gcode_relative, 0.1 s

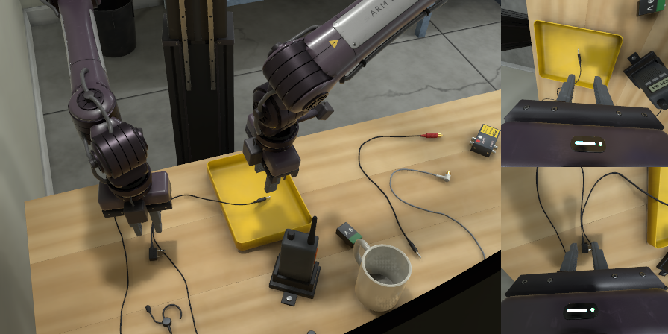R 408 -87 861, -5 8 -100, -6 99 8, 24. L 358 123 927, -16 -6 -98, 93 33 -17, 33. Base. Camera 992 49 1668, -66 5 -75, 6 100 2

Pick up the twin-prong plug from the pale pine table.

T2 G91 G1 X16.3 Y-13.2 Z9.0 A-3.6 B0.5 C-0.8 S33.1
